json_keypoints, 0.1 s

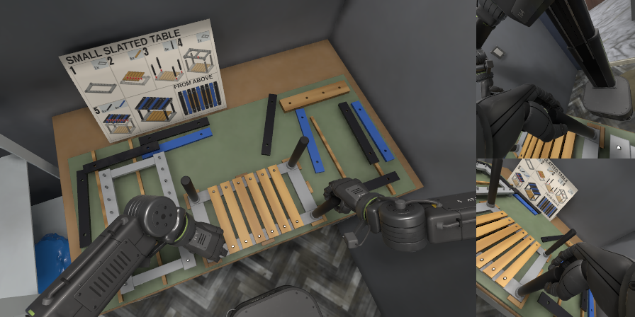R 442 -181 198, -1 1 -100, 100 1 -1, 17, tips 11 22 104, 21 52 105, 4 52 105, -8 35 48, -18 35 43. L 441 138 199, 0 0 -100, 66 75 0, 17, tips 12 -22 104, 21 -51 106, 5 -52 105, -8 -35 48, -18 -35 43. Base. Camera 380 102 847, 35 -15 -92, -35 -94 2
{"right": {"points": [443.2, -181.9, 318.2, 423.4, -181.2, 198.4, 460.5, -180.8, 198.0], "thumb": [11.4, 22.4, 104.3], "index": [20.6, 52.3, 105.4], "middle": [4.1, 51.9, 105.2], "ring": [-8.0, 34.8, 47.8], "little": [-18.2, 35.1, 42.8]}, "left": {"points": [440.6, 137.9, 318.8, 453.2, 151.8, 198.9, 428.4, 123.9, 198.8], "thumb": [12.4, -21.8, 104.3], "index": [20.6, -51.4, 105.7], "middle": [5.4, -52.1, 105.2], "ring": [-8.0, -35.1, 47.5], "little": [-18.3, -35.0, 42.6]}, "base": [0.0, 0.0, 0.000]}

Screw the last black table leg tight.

{"right": {"points": [442.8, -179.2, 319.4, 432.1, -173.2, 199.5, 453.2, -180.4, 199.3], "thumb": [15.6, 43.7, 97.3], "index": [18.4, 41.5, 101.2], "middle": [4.4, 41.1, 100.2], "ring": [-9.0, 35.8, 46.8], "little": [-18.0, 35.1, 42.7]}, "left": {"points": [441.2, 137.6, 320.3, 451.7, 141.8, 200.3, 430.5, 133.5, 200.3], "thumb": [13.2, -42.1, 97.5], "index": [18.2, -39.5, 101.4], "middle": [5.0, -40.7, 100.3], "ring": [-9.0, -36.1, 46.6], "little": [-17.8, -34.2, 43.2]}}
